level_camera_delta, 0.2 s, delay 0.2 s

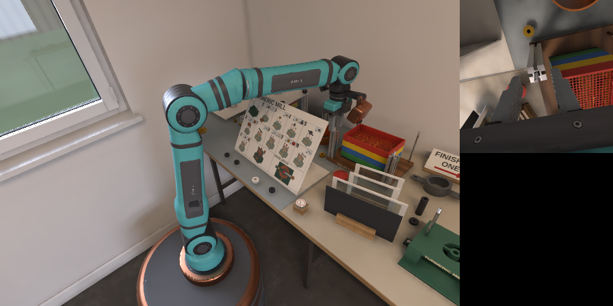R 332 578 852, 0 100 0, 81 0 59, 38. Base. Camera 754, -9 60 79, 99 15 0

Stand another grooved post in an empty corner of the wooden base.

R468444522500484500503 B500500500
